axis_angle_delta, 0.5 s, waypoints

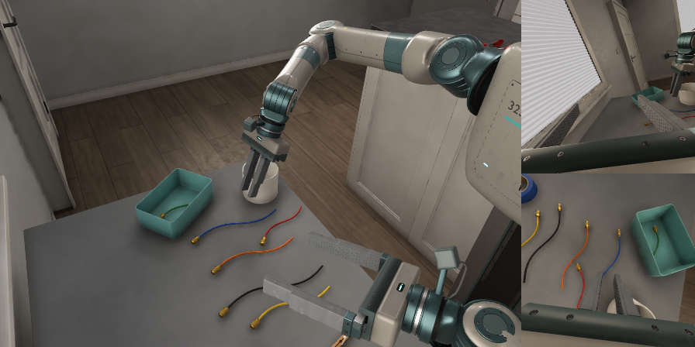R 505 -414 114, 37 10 -93, 27 -96 0, 25. L 589 0 335, 57 -81 -11, -81 -54 -24, 128. Camera 786 324 810, -30 -71 -63, -92 39 0

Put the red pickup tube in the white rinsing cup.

right position: -9.9 4.9 -5.1; rotation: 0.00 0.12 -0.99 9.9
left position: 0.0 0.0 0.0; rotation: -0.28 -0.54 0.79 0.1
